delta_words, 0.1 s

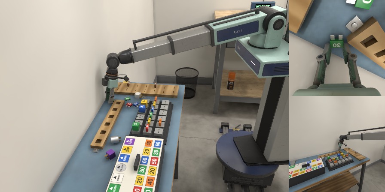R -243 751 1139, -21 97 -13, 53 0 -85, 28. Base. Camera 1588, -3 54 84, 100 6 0

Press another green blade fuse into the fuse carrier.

R up 13 near 1 tipaway 0 close 28
